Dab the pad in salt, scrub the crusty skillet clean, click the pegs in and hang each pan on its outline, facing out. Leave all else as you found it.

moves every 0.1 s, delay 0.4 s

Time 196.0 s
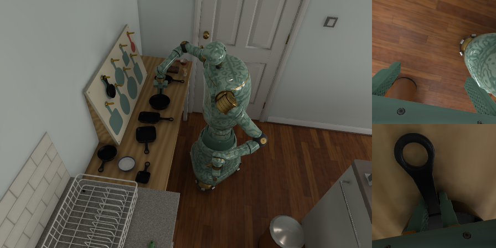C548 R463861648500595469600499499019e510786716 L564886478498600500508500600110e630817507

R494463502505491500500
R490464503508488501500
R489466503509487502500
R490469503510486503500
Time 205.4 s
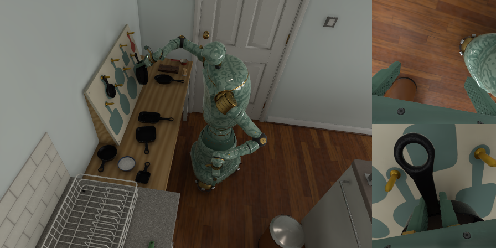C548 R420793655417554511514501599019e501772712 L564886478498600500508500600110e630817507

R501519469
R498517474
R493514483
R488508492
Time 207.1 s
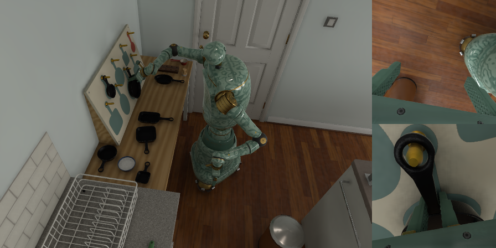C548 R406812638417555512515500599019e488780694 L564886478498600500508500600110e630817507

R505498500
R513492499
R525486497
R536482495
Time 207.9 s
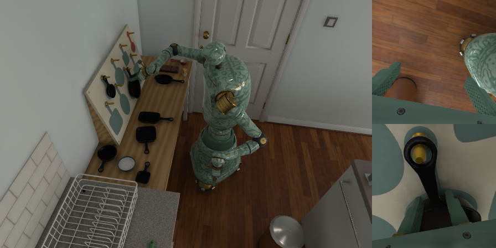C548 R414808637417555512514499599038e490779697 L564886478498600500508500600110e630817507

R542518464499499489500
R541520463498499488500
R540522462498499488500
R538524463499499488500
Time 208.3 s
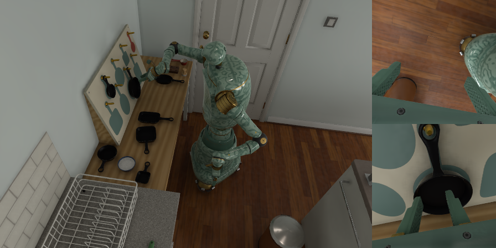C548 R433808628421561510513499599042e487777693 L564886478498600500508500600110e630817507

R536526463499498488500
R535528463498498488500
R533530463498498488500
R532532464499498488500
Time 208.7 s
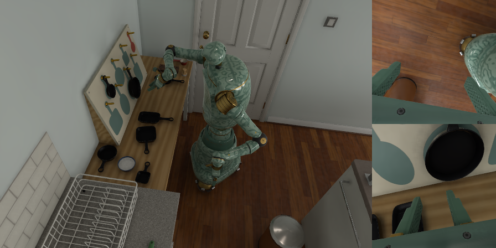C548 R450817613432573508511500599042e481777679 L564886478498600500508500600110e630817507

R529534466499499488500
R527534468499499489500
R522529474499499492500
R516521481499499494500
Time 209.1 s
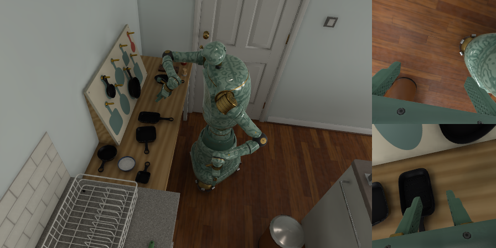C548 R465829597445584505509500600042e478781663 L564886478498600500508500600110e630817507

R509512489499499496500
R504505495
hold
hold
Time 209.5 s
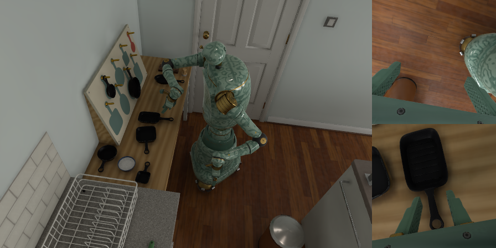C548 R475842585457590504507499600042e479789652 L564886478498600500508500600110e630817507

hold
hold
R496508502e503512504
R492518502
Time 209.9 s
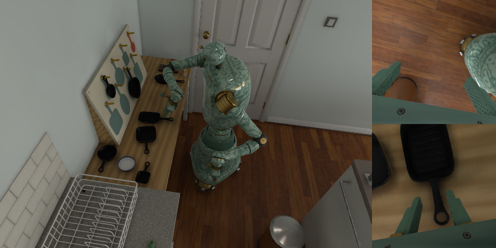C548 R477844583460591503507500600042e479791651 L564886478498600500508500600110e630817507

R489526503
R488528502
R489524502
R490517501
R490511501
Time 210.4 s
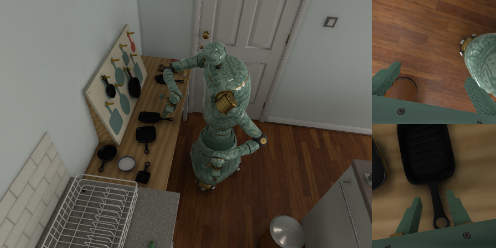C548 R473851583460592503507500600042e481797653 L564886478498600500508500600110e630817507

R490507501
R492506501
R494507501
R497506501
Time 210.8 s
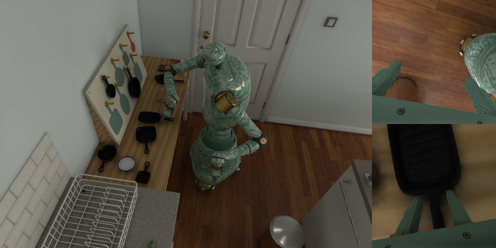C548 R469859584460592503507499600042e483802654 L564886478498600500508500600110e630817507

R498504501500500500503
hold
hold
hold
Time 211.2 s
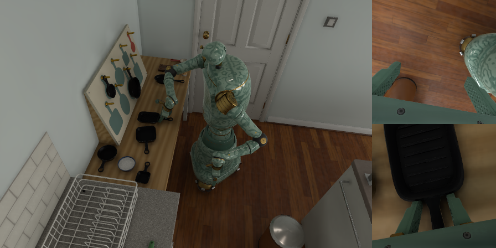C548 R467861584460591503507500600042e484803654 L564886478498600500508500600110e630817507

hold
R498504502500500500460
R498504502500500501460
R499504501500500501474
R499504500500500500500
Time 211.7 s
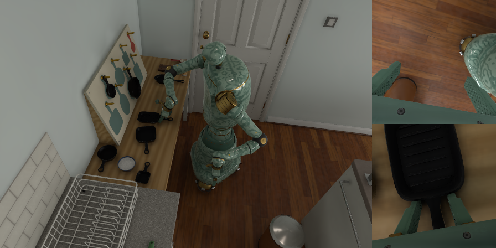C548 R467861584460592503507500600044e483803654 L564886478498600500508500600110e630817507

hold
hold
R499499500
R500490500
R500481501500501500500
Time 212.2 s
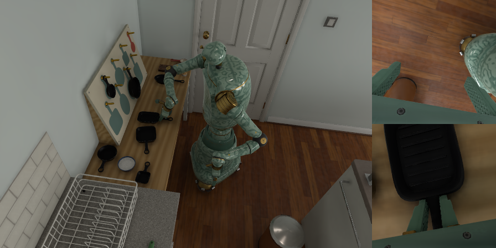C548 R467861584460591503507500600019e483803655 L564886478498600500508500600110e630817507

R500474502500503500500
R498474505500507499500
R495477509499511498500
R494478512499515497500
R493479515499517497500
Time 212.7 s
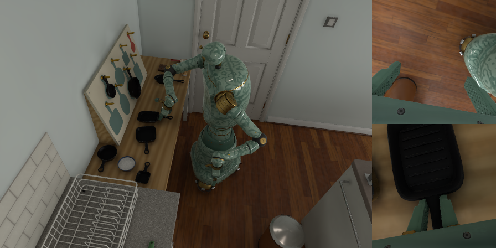C548 R467856585462592504509500600019e482800655 L564886478498600500508500600110e630817507

R492480515498517497500
R492482515498517497500
R493482514498517497500
R493482514497517497500
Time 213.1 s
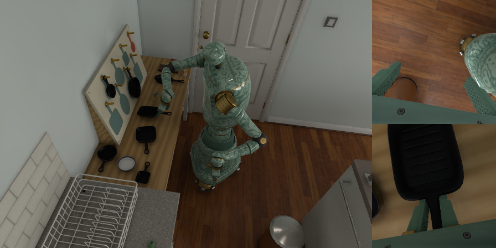C548 R465848589471595510529499596019e479793657 L564886478498600500508500600110e630817507

R493482514497518497500
R493483514497518497500
R494484514496517497500
R495484513496517497500
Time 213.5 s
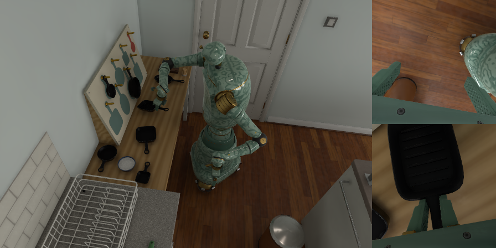C548 R462842595482598511553500585019e478787662 L564886478498600500508500600110e630817507

R495484514496517497500
R494485513496517497500
R494485512496517498500
R495486512495517498500
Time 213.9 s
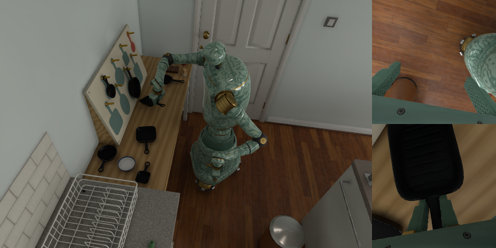C548 R459837601493599508573500568019e478782668 L564886478498600500508500600110e630817507

R495486513495518498500
R495486513495518498500e505498517
R494486512495517499500e506498517
R494487512494517499500e506497517
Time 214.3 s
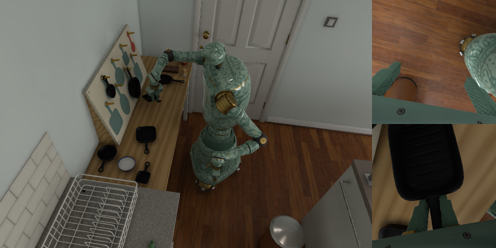C548 R457831606500600501588500547019e480779675 L564886478498600500508500600110e630817507

R494487512494517499500e507495518
R495487512495517500500e507495517
R494487512495517500500e508495517
R494487513494517500500e509496518
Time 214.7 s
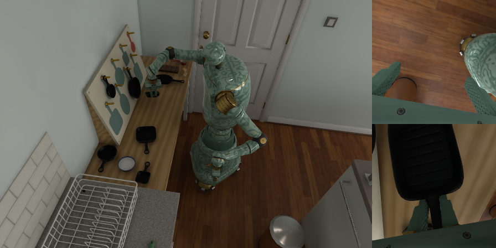C548 R454827612502599490598500522019e482778683 L564886478498600500508500600110e630817507

R493487513494517501500e509496518
R493487513494517501500e509496517
R493487513495517502500e510496517
R493487513495517502500e511496517
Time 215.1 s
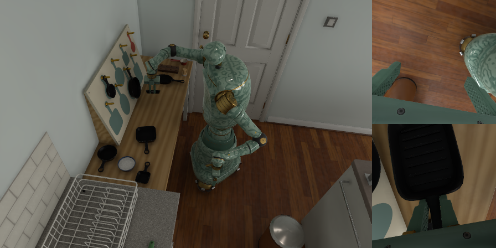C548 R451823616500598479600500496019e486778691 L564886478498600500508500600110e630817507

R493487513495517502500e511496516
R492487513495517502500e511496516
R492488514495518503500e512497516
R492487514495518504500e513497516
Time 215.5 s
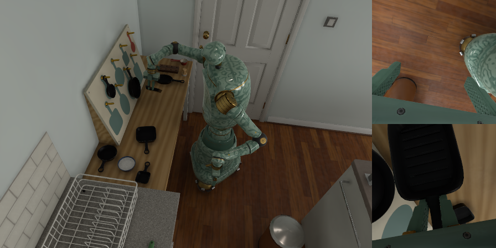C548 R448818622491595470596500471019e491777699 L564886478498600500508500600110e630817507

R492487514495517504500e512496514
R491487515495517504500e512496514
R491488515496517504500e511497512
R490487515496517505500e510497510
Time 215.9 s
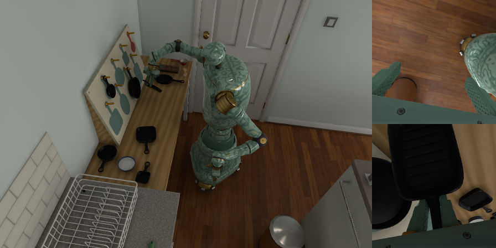C548 R444814627478591465585500447019e496776706 L564886478498600500508500600110e630817507

R491487515496517505500e510497510
R491487516496518505500e509497509
R490486517496518505500e508496508
R489486517497517506500e507496507
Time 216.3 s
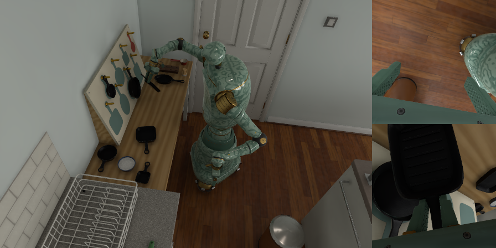C548 R439810633462586466568501427019e501776711 L564886478498600500508500600110e630817507

R489487517498517506500e505497505
R489486517498517507500e505497505
R489486517498518507500
R489486518498518507500
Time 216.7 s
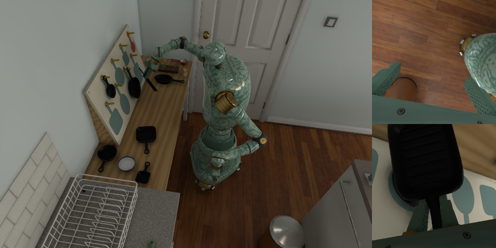C548 R435806640447580472547500412019e504775714 L564886478498600500508500600110e630817507

R489485518499518507500
R488485519499517507500
R488485519499517506500
R489486518500517506500
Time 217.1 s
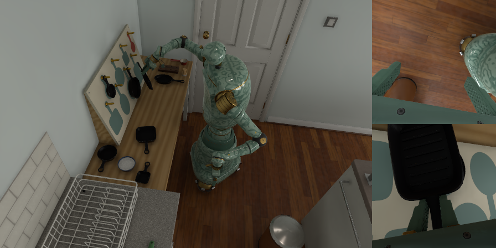C548 R429801648433573485522501402019e505774715 L564886478498600500508500600110e630817507

R491487515501514506500
R493490511500510505500
R497492507500506503500
R500495503
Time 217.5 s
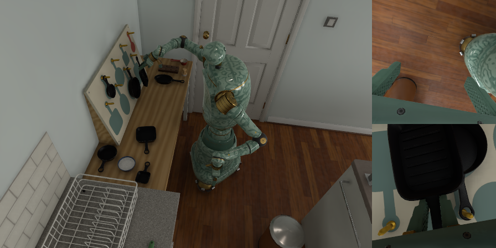C548 R423796656425566503496501400019e504773713 L564886478498600500508500600110e630817507

hold
hold
hold
R503502508499500500500
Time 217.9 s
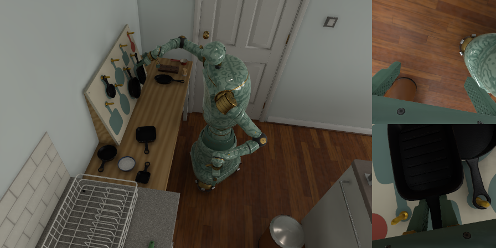C548 R421794659423563511486501401019e502773712 L564886478498600500508500600110e630817507

R505507517499500499500
R507512527499500498500
R508515532
R509517535500500498500
R508516533500500497500
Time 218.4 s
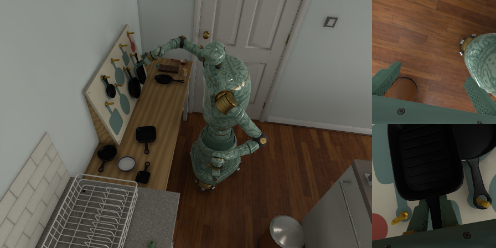C548 R421796661423563510486500401019e505774715 L564886478498600500508500600110e630817507

R502513527
R495510520
R488507511500501499500
R483504505
